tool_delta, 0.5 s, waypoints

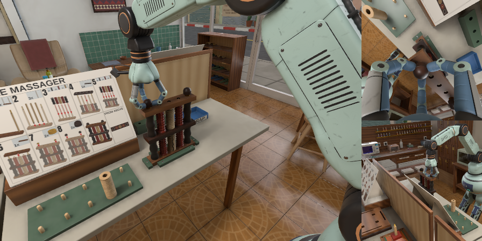R -118 284 562, 1 100 0, 52 0 85, 25, tips 0 -22 132, 17 10 132, -18 10 132. Base. Camera 1360, -1 53 85, 100 2 0

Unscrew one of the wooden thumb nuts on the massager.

R500498498501500368486t500512493i485490489m517489487 B500500500
